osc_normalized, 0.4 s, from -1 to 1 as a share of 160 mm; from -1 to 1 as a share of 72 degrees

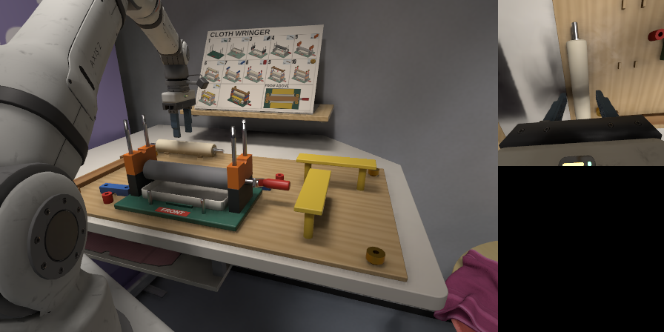R 586 414 85, -1 0 -100, -95 -33 1, 56. Camera 41 -282 299, 73 58 -36, 62 -79 -2

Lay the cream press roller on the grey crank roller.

[0.012, -0.005, -0.208, -0.006, 0.004, 0.007, -0.01]
